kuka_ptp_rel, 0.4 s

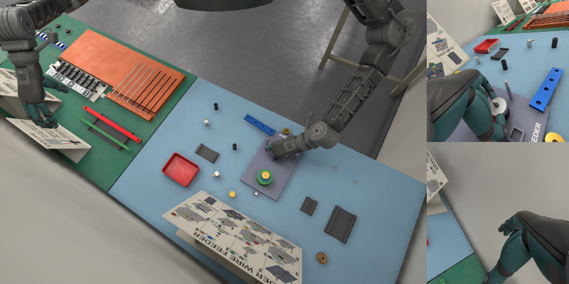R joints -30 59 47 129 66 -80 14, 405 -467 411, 0 0 -100, 100 0 0, 96, tips 15 -12 123, 21 106 124, 4 106 125, -13 107 122. L joints 23 53 -62 90 97 -46 -55, 363 205 40, -28 -10 -95, -35 94 1, 18, tips 17 -23 107, 17 -68 108, 6 -45 64, -10 -42 56. Torso joints 525. Base. Camera 751 64 974, -40 -12 -91, -6 99 -10

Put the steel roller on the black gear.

L: PTP_REL {A1 -0.35, A2 -0.97, A3 0.01, A4 -1.59, A5 0.20, A6 0.17, A7 -1.19}
L: GRIP(2.1)
